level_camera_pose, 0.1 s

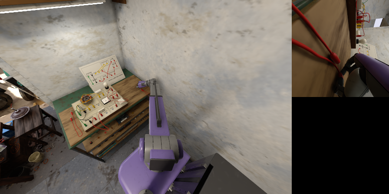R -71 806 855, -24 70 68, -96 -6 -28, 0, tips 17 39 103, 19 60 104, 7 32 74, -8 28 67, -16 30 59. Base. Head -42 50. Camera 1673, 0 76 65, 100 0 0
R482702464476570568404494472000t500500500i500500500m500500500r500500500l500500500 B500500500 E500500

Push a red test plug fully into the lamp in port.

R481696463478570568404494474000t501509494i502488493m500500497r500500497l500501499
